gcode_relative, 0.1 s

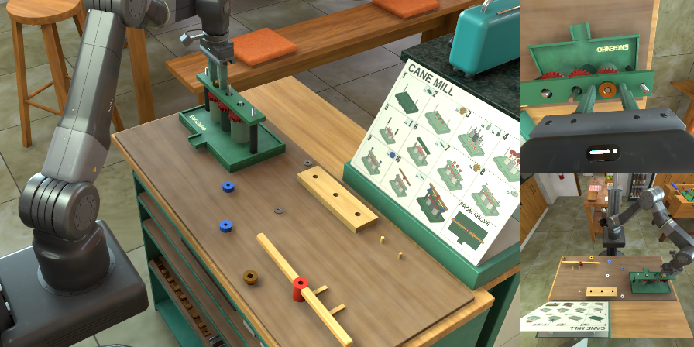R 611 329 165, 0 0 -100, 0 100 0, 43. Base. Camera -90 -961 1019, 43 65 -63, 84 -54 1

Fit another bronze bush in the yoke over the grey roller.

G91 G1 X-0.7 Y-0.3 Z16.4
